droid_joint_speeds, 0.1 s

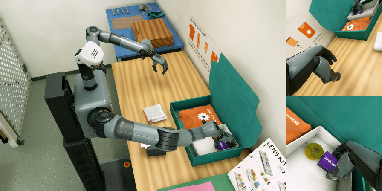R joints 85 55 -115 83 54 -31 77, 714 -251 31, -1 -5 -100, 100 -2 -1, 60, tips 16 8 123, 27 85 125, 6 84 124, -16 85 121. L joints 32 110 -43 121 105 -35 -5, 514 370 161, -2 0 -100, -87 49 1, 39, tips 16 -19 123, 26 -75 125, 6 -75 125, -15 -75 121. Torso joints 630. Base. Camera 150 -935 1214, 12 71 -69, 97 -23 -6

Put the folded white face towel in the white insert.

[0.13, 0.09, 0.02, 0.13, 0.15, -0.09, -0.13, 0.37, 0.000, 0.000, 0.000, 0.000, 0.000, 0.000, 0.000, 0.000, 0.000, 0.000, 0.000, 0.000, 0.00, -0.01, 0.00, -0.01, 0.00, -0.01, 0.00, 0.59, 0.000, 0.000, 0.000, 0.000, 0.000, 0.000, 0.000, 0.000, 0.000, 0.000, 0.000, 0.000, 0.000, 0.000, 0.000, 0.00]
